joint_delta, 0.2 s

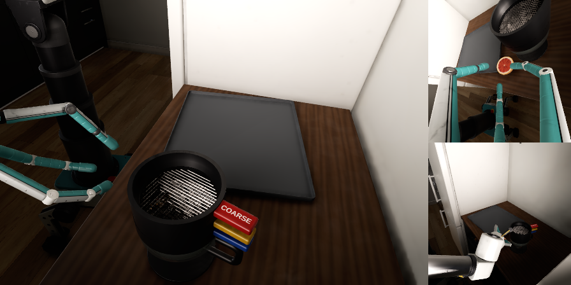R joints 81 117 -120 105 -25 37 -117, 356 -505 138, 61 46 -65, -36 -57 -74, 58, tips 0 -36 199, 30 18 199, -31 18 199. Torso joints 426. Base. Camera 541 -793 440, -2 77 -63, 100 7 5

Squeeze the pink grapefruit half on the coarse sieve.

R627484308453647501425501t500500500i500500500m500500500 B500500500
